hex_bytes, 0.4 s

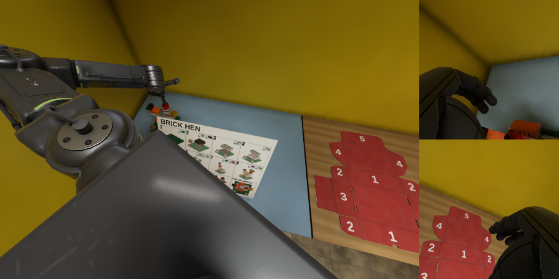R 519 230 31, 0 100 0, 65 0 76, 81, tips 13 -10 103, 18 89 104, 3 90 105, -11 90 102, -24 88 86. L -226 506 501, 0 100 0, 52 -1 -86, 41, tips 13 -12 104, 21 -67 105, 6 -66 105, -9 -34 52, -18 -33 46. Base. Head 40 61. Camera 1519, 0 88 48, 100 0 0

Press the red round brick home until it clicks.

7FA8008018008008000008008008008008008008008008008008008008008008007FE8008FB8008008007A68008008007F480680080080080080280380C800807812800800800800800
